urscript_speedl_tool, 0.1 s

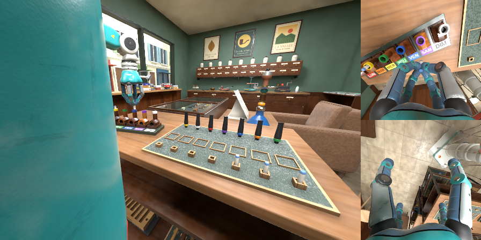R 382 -63 -209, -1 100 0, -53 -1 85, 126, tips 0 -73 123, 72 0 123, 0 72 123, -72 0 123. L -199 74 515, 1 100 -1, 100 -1 9, 4, tips 0 9 122, 9 0 123, 0 -8 123, -9 0 123. Base. Head 58 16. Camera 1065, 0 28 96, 100 0 0

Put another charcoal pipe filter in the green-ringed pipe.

speedl(in_tool([0.000, 0.000, 0.000, 0.00, 0.00, 0.00]), a=5) # right
rq_move(0) # right
set_thumb([0.000, 0.000, 0.000]) # right
set_index([0.000, 0.000, 0.000]) # right
set_middle([0.000, 0.000, 0.000]) # right
set_ring([0.000, 0.000, 0.000]) # right
speedl(in_tool([0.167, -0.165, -0.009, -0.03, -0.01, -0.11]), a=5) # left
rq_move(255) # left
set_thumb([0.000, 0.000, 0.000]) # left
set_index([0.000, 0.000, 0.000]) # left
set_middle([0.000, 0.000, 0.000]) # left
set_ring([0.000, 0.000, 0.000]) # left
set_base([0.000, 0.000, 0.00])
set_head([0.00, 0.00])
